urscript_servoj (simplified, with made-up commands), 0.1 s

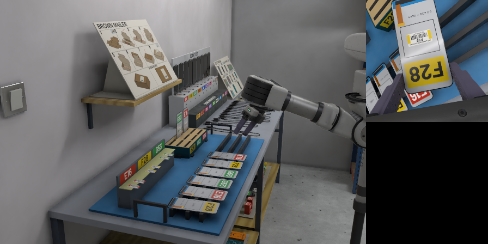R joints 6 109 94 116 104 91 -74, 548 -410 121, 53 -7 -84, -65 -68 -35, 71. Torso joints 576. Camera 894 1137 632, -6 -96 -28, -100 6 -1
servoj([0.0985, 1.9107, 1.6380, 2.0318, 1.8148, 1.5941, -1.2935])
rq_move(90)
set_torso([0.576])

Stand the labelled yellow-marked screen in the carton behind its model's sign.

servoj([0.1330, 1.9646, 1.6536, 1.9736, 1.8123, 1.6454, -0.9436])
rq_move(99)
